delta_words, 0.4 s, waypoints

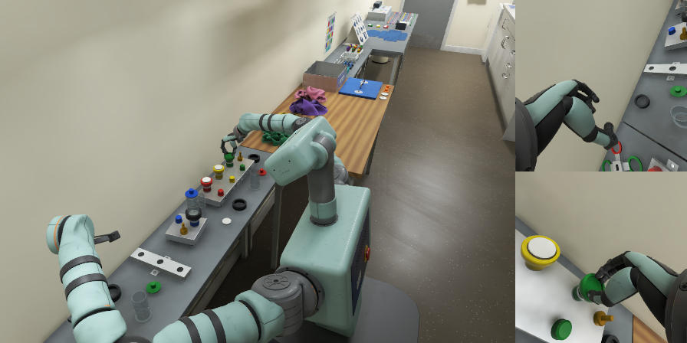R -115 852 1416, 0 100 0, -88 0 47, 24, tips 13 21 104, 18 57 105, 4 57 105. L -415 688 611, 0 100 0, 64 0 -76, 29, tips 13 -11 91, 13 -68 92, 5 -36 62. Base. Camera 1764, 1 56 83, 100 -2 0

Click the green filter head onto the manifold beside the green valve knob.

R right 1 down 12 away 2 tipaway 0 close 24t502522493i499486496m500492498 L right 0 tipaway 0 close 1t500500500i500499500m500500500 B500500500
